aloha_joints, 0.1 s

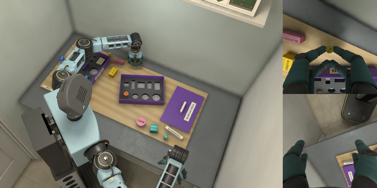R joints 80 93 -70 126 -84 98 109, 353 -370 218, 0 0 -100, -25 97 0, 112, tips 19 -66 131, 19 66 131, -19 66 131, -19 -66 131. L joints 73 48 -78 64 -100 84 -17, 569 368 76, 0 0 -100, 85 -53 1, 12, tips 18 13 130, 19 -15 131, -19 -6 128, -19 6 128. Torso joints 699. Base. Camera -3 -600 1555, 28 43 -86, 87 -50 3
[1.265, 0.840, -1.353, 1.117, -1.744, 1.463, -0.295, 0.11, 0.018, 0.013, 0.130, 0.019, -0.015, 0.131, -0.019, -0.006, 0.128, -0.019, 0.006, 0.128, 1.391, 1.627, -1.215, 2.200, -1.459, 1.708, 1.905, 1.00, 0.019, -0.066, 0.131, 0.019, 0.066, 0.131, -0.019, 0.066, 0.131, -0.019, -0.066, 0.131, 0.699, 0.000, 0.000, 0.000]

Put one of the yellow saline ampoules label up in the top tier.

[1.265, 1.084, -1.325, 1.375, -1.701, 1.511, -0.326, 0.00, 0.018, 0.006, 0.128, 0.019, -0.002, 0.126, -0.019, -0.001, 0.126, -0.019, 0.001, 0.126, 1.391, 1.627, -1.214, 2.201, -1.459, 1.708, 1.905, 1.00, 0.019, -0.066, 0.131, 0.019, 0.066, 0.131, -0.019, 0.066, 0.131, -0.019, -0.066, 0.131, 0.699, 0.000, 0.000, 0.000]
